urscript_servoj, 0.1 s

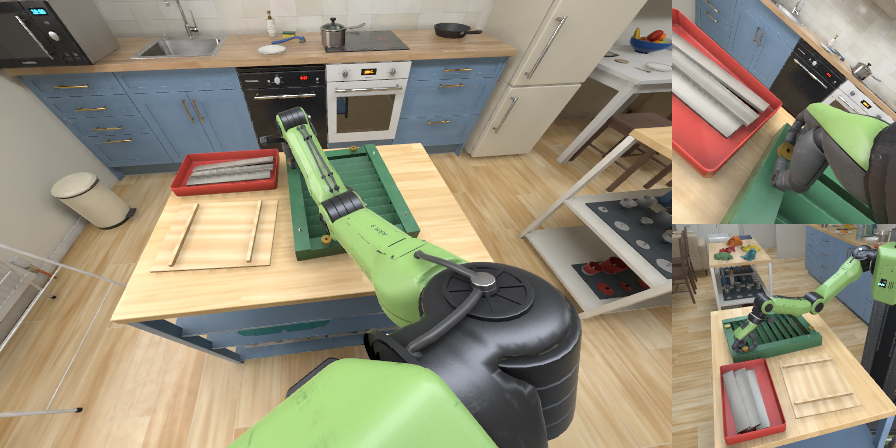R joints 55 11 56 -75 11, 736 -290 52, 0 0 -100, 95 -31 0, 14, tips 19 27 106, 18 69 108, 6 44 72, -10 41 64. Torso joints 642. Base. Head -35 52. Camera 112 -43 540, 51 -35 -79, -57 -82 0
servoj([0.9611, 0.1973, 0.9840, -1.3170, 0.1918])
rq_move(217)
set_thumb([0.019, 0.027, 0.106])
set_index([0.018, 0.069, 0.108])
set_middle([0.006, 0.044, 0.072])
set_ring([-0.010, 0.041, 0.064])
set_torso([0.642])
set_base([0.000, 0.000, 0.0000])
set_head([-0.6093, 0.9061])

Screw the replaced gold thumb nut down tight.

servoj([0.9611, 0.1976, 0.9842, -1.3182, 0.1917])
rq_move(224)
set_thumb([0.005, 0.029, 0.106])
set_index([0.031, 0.065, 0.107])
set_middle([0.006, 0.044, 0.071])
set_base([0.000, 0.000, -0.0006])
set_head([-0.6082, 0.9060])
